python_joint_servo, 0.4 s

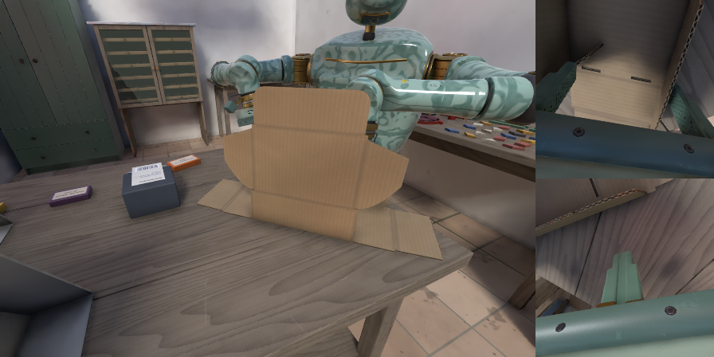R joints 103 49 -83 111 125 -94 84, 515 -157 104, 3 30 -95, 11 -95 -30, 0. L joints 104 31 -88 103 113 -108 25, 560 117 73, 17 2 -98, -97 -14 -17, 104. Torso joints 170. Base. Camera 1064 240 365, -72 -50 -48, -57 82 -1
right.servo_j([1.805, 0.858, -1.442, 1.946, 2.178, -1.649, 1.469])
right.gripper.move(0.000)
left.servo_j([1.814, 0.542, -1.531, 1.792, 1.965, -1.889, 0.429])
left.gripper.move(0.104)
torso.move(0.170)
base.move(0.000, 0.000, 0.000)

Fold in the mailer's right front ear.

right.servo_j([1.698, 0.866, -1.447, 1.914, 2.134, -1.582, 1.377])
left.servo_j([1.798, 0.535, -1.534, 1.757, 1.992, -1.887, 0.400])
left.gripper.move(0.103)
